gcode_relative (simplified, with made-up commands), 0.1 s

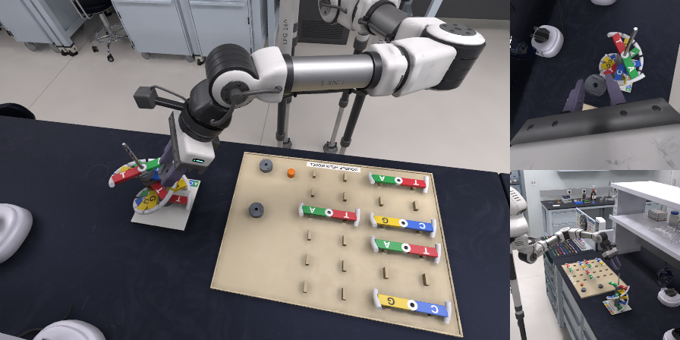R 780 -306 261, 26 -59 -76, -91 -42 1, 38. Base. Camera 1009 -79 668, -52 -14 -84, -17 98 -6

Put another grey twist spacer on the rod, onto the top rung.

G91 G1 X-8.9 Y-15.1 Z10.9 A0.0 B0.1 C-2.8 S27.8
